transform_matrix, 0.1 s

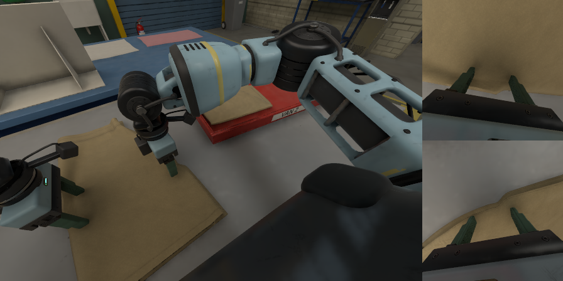R 493 -55 17, 0 -1 -100, -100 -9 0, 76. L 478 160 18, 2 -12 -99, -100 -7 -1, 76. Base. Head -31 48. Camera 220 -40 376, 57 -34 -74, -51 -86 0
right matrix: 0.092 -0.996 0.000 0.493 -0.996 -0.092 -0.006 -0.055 0.006 0.001 -1.000 0.017; gripper: 0.076
left matrix: 0.074 -0.997 0.015 0.478 -0.989 -0.075 -0.124 0.160 0.125 -0.006 -0.992 0.018; gripper: 0.076
base: 0.000 0.000 0.000
head: -0.535 0.840

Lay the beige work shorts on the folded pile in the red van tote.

right matrix: 0.091 -0.996 -0.001 0.493 -0.996 -0.091 -0.006 -0.055 0.006 0.002 -1.000 0.015
left matrix: 0.074 -0.997 0.008 0.478 -0.990 -0.075 -0.119 0.160 0.120 0.001 -0.993 0.017
